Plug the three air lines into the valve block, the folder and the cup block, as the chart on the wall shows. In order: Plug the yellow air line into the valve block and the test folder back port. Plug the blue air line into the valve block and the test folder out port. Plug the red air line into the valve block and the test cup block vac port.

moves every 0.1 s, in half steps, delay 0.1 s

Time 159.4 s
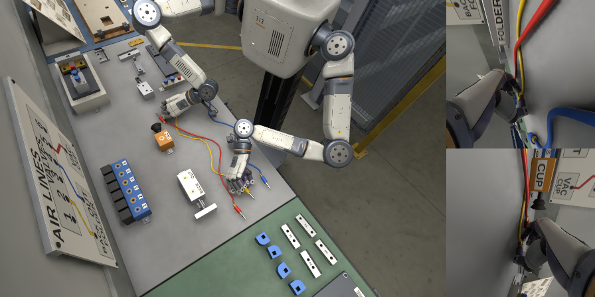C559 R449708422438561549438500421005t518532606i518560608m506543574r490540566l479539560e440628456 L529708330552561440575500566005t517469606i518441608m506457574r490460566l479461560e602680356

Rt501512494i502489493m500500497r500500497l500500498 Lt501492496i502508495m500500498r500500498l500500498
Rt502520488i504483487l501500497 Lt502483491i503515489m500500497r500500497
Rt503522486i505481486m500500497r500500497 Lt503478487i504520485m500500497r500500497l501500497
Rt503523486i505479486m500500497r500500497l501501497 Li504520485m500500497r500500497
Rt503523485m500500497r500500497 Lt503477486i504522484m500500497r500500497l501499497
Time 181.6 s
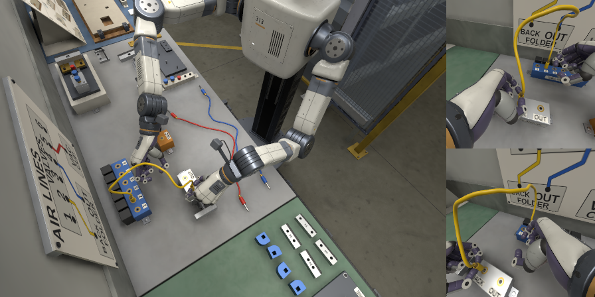C559 R455681331542577452425499434015t517526607i517568608m506544574r490540566l479539559e444622450 L482689325444577530548500588003t517467607i518443609m506455562r490457556l478458551e578695374

L500504500t503477484i505522483
L500512500
L500518500
L500522502
L500526502
L498524500
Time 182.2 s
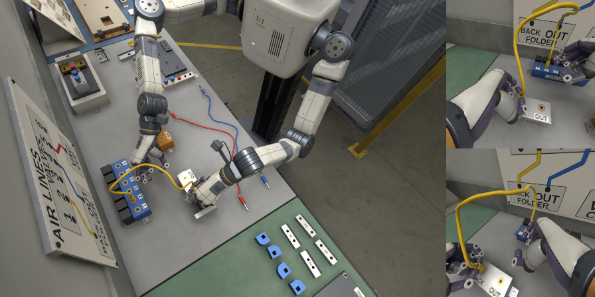C559 R455681331542577451425499434015t517526607i517568608m506544574r490540566l479539559e444622450 L482691325443577530548501588003t518466607i519443609m506455562r490457556l478458551e579696375

L500524500
L500528500
L498532500
L498534500
L498528502
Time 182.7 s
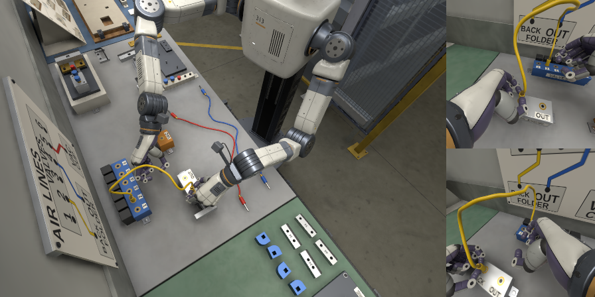C559 R455680331542577451425499434015t517526607i517568608m506544574r490540566l479539559e444622449 L482693325443577530548501588002t520466607i519443609m506455562r490457556l478458551e580697376

L498524502
L498522502
L498524500
L498528500
L498530500
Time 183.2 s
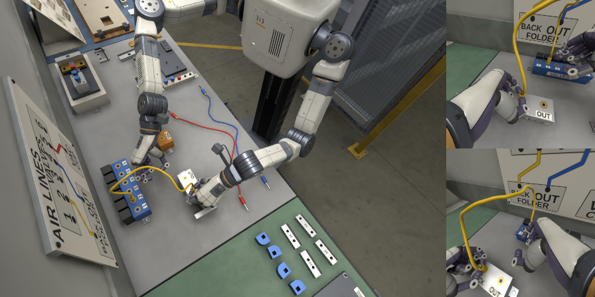C559 R456680331542577451425499434015t517526607i517568608m506544574r490540566l479539559e444622449 L482695325443576530548502588002t520466607i519443609m506455562r490457556l478458551e580698377

L498532500
L498534500
hold
R496504496500500498500 L498534502
hold
L496536502
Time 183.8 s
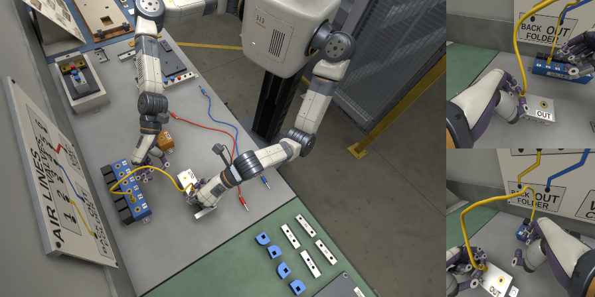C559 R456680331542577451425499434015t517526607i517568608m506544574r490540566l479539559e444622450 L482695325442576529548502588003t520466606i519443609m506455562r490457556l478458551e580698377

hold
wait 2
L496532502
L496526502
L496520502
L496514502
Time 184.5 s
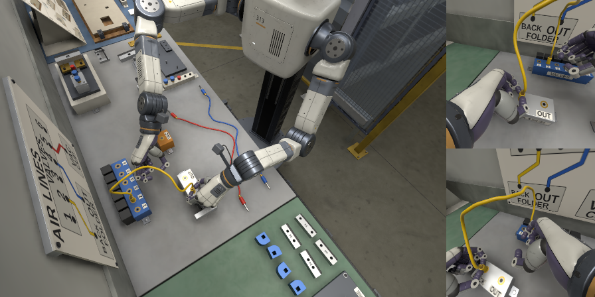C559 R456680331542576451425500434015t517526607i517568608m506544574r490540566l479539559e444622450 L482696325442576530548502588002t521466606i519442608m506455562r490457556l478458551e580698377

L496508502502500496500
L496502502
L496498502
L498492502
hold
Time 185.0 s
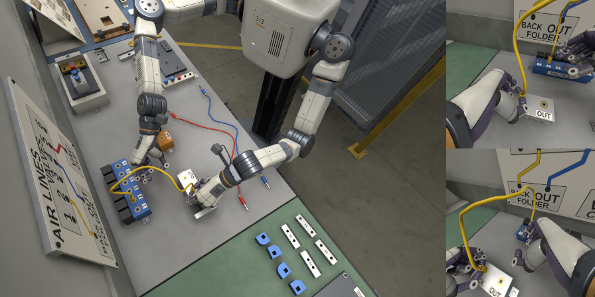C559 R455681331542576451425500434015t517526607i517568608m506544574r490540566l479539559e444622450 L482695325444577530547500588002t520466607i518443609m506455562r490457556l478458551e580697376

L498492502
hold
hold
L500500502500500500500
hold
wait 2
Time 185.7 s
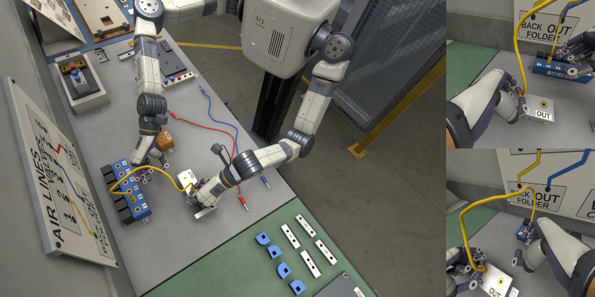C559 R455681331542576451425500434015t517526607i517568608m506544574r490540566l479539559e444622450 L482695325444577530547500588002t519466607i518443609m506455562r490457556l478458551e580697376

L500500500
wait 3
Lt502483490i504517489
Lt500495497i501506497
Lt500501500i500499500
Lt500504501i500496500
Lt500506501i499493500m500500501
Lt499510499i499488498m500501505r500500503l500500503
Lt499505499i499493499m500501506r500501504l500501503
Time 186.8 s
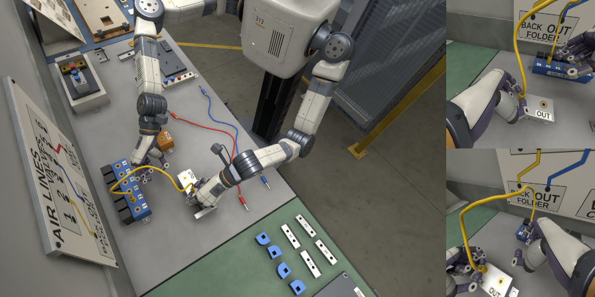C559 R455681331542576451425500434015t517526607i517568608m506544574r490540566l479539559e444622450 L482695325444577530548500588010t519471608i518437609m506455563r490457556l478458551e580697376

Lt499501499m500500506r500504505l501502506
R502500504502500502500 L502496500i500501500m500500506r500502505l500501503
R506498519506500505500 L508486497m500501505r500500504l500500503
R512496539513502509500 L517472492r500499503l500500502
R518494564519502514500 L532464485m500500502r500500502
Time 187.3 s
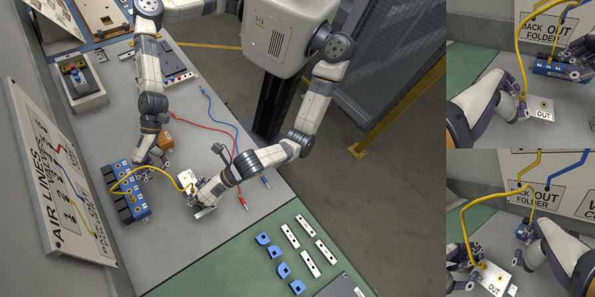C559 R456681333541579454425500434015t517526607i517568608m506544574r490540566l479539559e443621450 L483693325444577531547500588015t518474606i517432608m506457573r490459564l478460557e580697376

R524492583525502516500 L546460484
R527494595528504519500 L558462483496502498500r500501501l501501501
R531496599530504521500e499440528 L562464486493504493500r500500501
R529498599530502521500e504442524 L561470488485508485500
R529498597528502519500e506448523 L559474491478510478500
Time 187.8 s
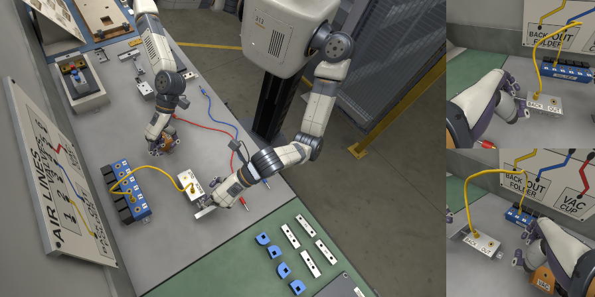C559 R462680356525593472422502437015t517526607i517568608m506544574r490540566l479539559e441609459 L496684321447580528549502587015t518474606i517432608m506456574r490460566l479461559e586695371

R528502593527502517500e506456519 L557480497474512474500
R528504591527502517500 L556482501472512473500
R528504591527504517500 L556486503472512473500
R528504591527504517500 L556490507472510473500
R528504591527502517500 L553492511474510474500
